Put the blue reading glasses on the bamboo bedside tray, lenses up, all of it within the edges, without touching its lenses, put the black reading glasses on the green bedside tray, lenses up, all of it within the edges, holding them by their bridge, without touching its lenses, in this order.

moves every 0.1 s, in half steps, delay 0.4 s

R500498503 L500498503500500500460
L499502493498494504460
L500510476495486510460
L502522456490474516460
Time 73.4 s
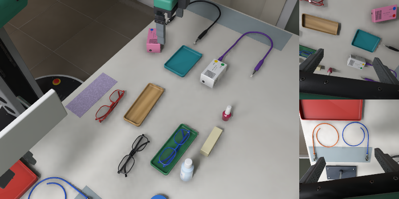C555 R423646297499600500546500589110e331603289 L510637403500600501545499589110e491600491

L503530439487464522476
L504534428484458524500
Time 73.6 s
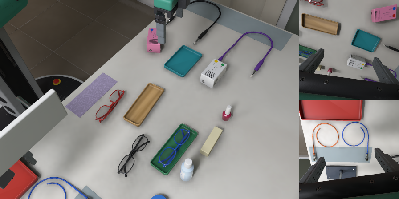C555 R423646297499600500546500589110e331603289 L510637402499600501545500589097e491600491

L504534425484456524500
R497496503 L504536425484456527500
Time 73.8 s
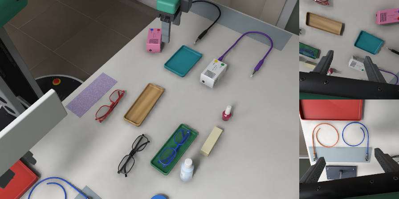C555 R423646297499600500546500589110e331603289 L510638399495600498539503592058e491601489

L504538425484456527500
L504538425483456526500
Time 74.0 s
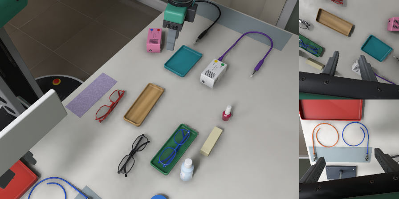C555 R423647297499600500546500589110e331603289 L511642391487599492524511596044e490604484

L502540426484456524500
L504542428484454527500
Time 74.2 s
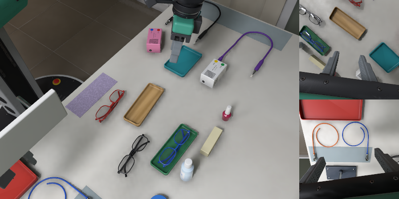C555 R423647297499600500546500589110e331603289 L512646383479596484506518598044e489608478

L505542429484456527500
L504546431483456526500
